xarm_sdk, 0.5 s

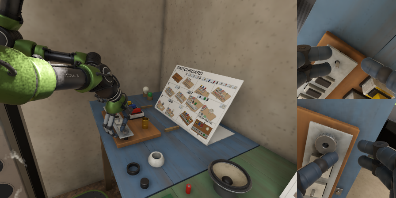R 250 -96 885, 0 0 -100, -94 -34 0, 25, tips 0 -19 144, 12 23 146, -12 22 146. L 301 207 892, 0 0 -100, 90 45 0, 34, tips 0 26 130, 12 -25 130, -12 -25 131. Base. Camera 73 -599 1226, 49 79 -36, 85 -52 3
right.set_servo_cartesian([250.3, -96.3, 885.1, -179.9, 0.0, -69.9])
right.set_gripper_position(165)
right.move_thumb(0.0, -19.2, 144.1)
right.move_index(11.5, 22.5, 146.5)
right.move_middle(-11.5, 22.3, 146.4)
left.set_servo_cartesian([301.4, 207.4, 891.9, 179.9, 0.1, 116.4])
left.set_gripper_position(227)
left.move_thumb(0.0, 25.8, 129.6)
left.move_index(11.5, -24.6, 130.4)
left.move_middle(-11.5, -25.2, 130.6)
base.move(0.0, 0.0, 0.0)

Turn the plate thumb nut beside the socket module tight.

right.set_servo_cartesian([248.5, -134.9, 884.6, -179.9, -0.1, -69.9])
right.set_gripper_position(150)
right.move_thumb(0.0, -25.0, 145.6)
right.move_index(11.5, 22.0, 146.6)
right.move_middle(-11.5, 22.0, 146.3)
left.set_servo_cartesian([302.0, 207.2, 891.7, 179.9, 0.2, 116.4])
left.set_gripper_position(229)
left.move_thumb(0.0, 25.9, 129.1)
left.move_index(11.5, -24.9, 130.3)
left.move_middle(-11.5, -25.2, 130.2)
base.move(0.4, -0.1, 0.0)
